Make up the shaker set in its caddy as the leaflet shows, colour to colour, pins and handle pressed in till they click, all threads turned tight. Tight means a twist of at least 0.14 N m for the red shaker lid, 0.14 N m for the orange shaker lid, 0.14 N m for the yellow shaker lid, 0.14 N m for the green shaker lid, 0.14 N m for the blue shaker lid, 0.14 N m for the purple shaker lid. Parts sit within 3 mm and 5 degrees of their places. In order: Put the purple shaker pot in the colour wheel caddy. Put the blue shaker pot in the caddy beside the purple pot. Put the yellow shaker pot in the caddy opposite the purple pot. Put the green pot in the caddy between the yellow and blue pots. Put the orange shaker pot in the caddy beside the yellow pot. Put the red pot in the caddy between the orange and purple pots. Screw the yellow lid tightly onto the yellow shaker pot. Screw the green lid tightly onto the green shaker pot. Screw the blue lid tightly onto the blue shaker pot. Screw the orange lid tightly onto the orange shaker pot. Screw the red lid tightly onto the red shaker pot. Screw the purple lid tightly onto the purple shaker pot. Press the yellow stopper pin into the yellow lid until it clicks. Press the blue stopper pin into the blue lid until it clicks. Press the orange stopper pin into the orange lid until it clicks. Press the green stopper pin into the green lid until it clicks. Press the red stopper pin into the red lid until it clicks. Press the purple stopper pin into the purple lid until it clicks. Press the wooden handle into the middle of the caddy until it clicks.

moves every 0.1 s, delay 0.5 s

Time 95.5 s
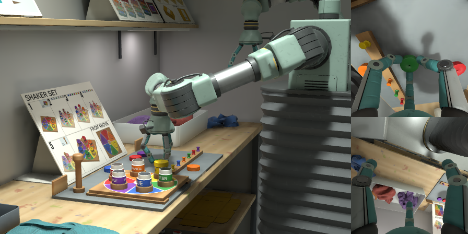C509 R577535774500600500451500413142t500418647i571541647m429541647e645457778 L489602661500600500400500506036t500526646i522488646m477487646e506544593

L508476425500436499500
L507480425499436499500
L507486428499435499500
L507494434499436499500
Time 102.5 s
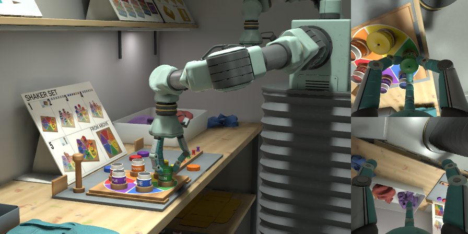C509 R577535773500600500451500413142t500418647i571541647m429541647e645457778 L495593597499600500599501486034t500524645i521487645m477487645e533521539

L501500500500497500500t500502500i502499500m498499500
L501500500500495500500t500502500i502499500m498499500
L501498500500486500500t500502500i502499500m498499500
L501497499500474500500
L501496499500457500500t500502500i502499500m499499500
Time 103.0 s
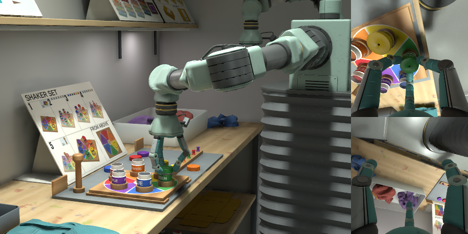C509 R577535773500600500450500413142t500418647i571541647m429541647e645457778 L495593597500600500599500486037t500526645i522486646m476487646e533521539

L501496499500443500500t500503501i503499501
L500497500500434500500t500503501
L501498500500431500500m499499501
L501498500500430500500
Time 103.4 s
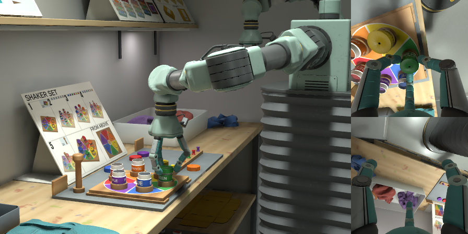C509 R577535773500600500451500413142t500418647i571541647m429541647e645457778 L495593597500600500600500493043t500528645i525485646m473485646e533521539

L501498500500430500500t500501500m499499500
L501498500500429500500i501500500
L501499500500429500500
L501499500499429500500
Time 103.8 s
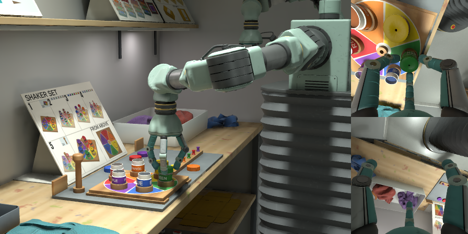C509 R577535773500600500451500413142t500418647i571541647m429541647e645457778 L495592597500600500587500550047t500531646i527484646m472485646e533521539

L501499500499430500500
L501499500500430500500
L502499500500430501500
L502499500500430501500
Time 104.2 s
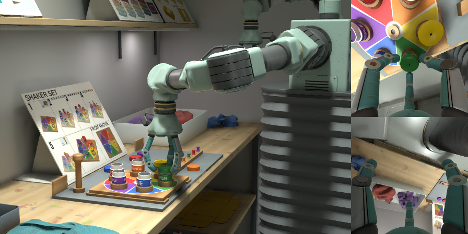C509 R577535773500600500451500413142t500418647i571541647m429541647e645457778 L495592597500600500522500598049t500533646i528484647m471484647e533521539

L502498500500430500500
L501499500500430500500
L501499500500429500500
L501499500500429500500
